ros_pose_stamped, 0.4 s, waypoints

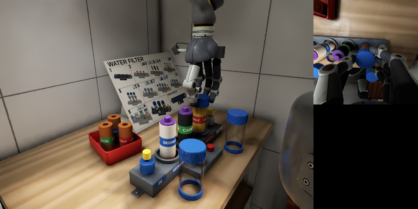R 567 0 891, 1 0 -100, 53 -85 1, 51, tips 0 -39 175, 30 18 177, 0 36 178, -30 19 178. Camera 41 310 1081, 90 -28 -34, -31 -95 -3
pose: {position: {x: 0.5666, y: -0.0003, z: 0.8911}, orientation: {x: 0.961, y: 0.277, z: 0.002, w: 0.002}}
gripper: {position: 0.0512}
thumb: {thumb_x: 0.0000, thumb_y: -0.0385, thumb_z: 0.1754}
index: {index_x: 0.0303, index_y: 0.0182, index_z: 0.1772}
middle: {middle_x: 0.0000, middle_y: 0.0359, middle_z: 0.1780}
ring: {ring_x: -0.0303, ring_y: 0.0195, ring_z: 0.1782}

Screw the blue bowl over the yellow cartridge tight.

pose: {position: {x: 0.5661, y: -0.0002, z: 0.8910}, orientation: {x: 0.974, y: 0.226, z: 0.002, w: -0.001}}
gripper: {position: 0.0547}
thumb: {thumb_x: 0.0000, thumb_y: -0.0408, thumb_z: 0.1754}
index: {index_x: 0.0303, index_y: 0.0212, index_z: 0.1769}
middle: {middle_x: 0.0000, middle_y: 0.0386, middle_z: 0.1780}
ring: {ring_x: -0.0303, ring_y: 0.0215, ring_z: 0.1776}
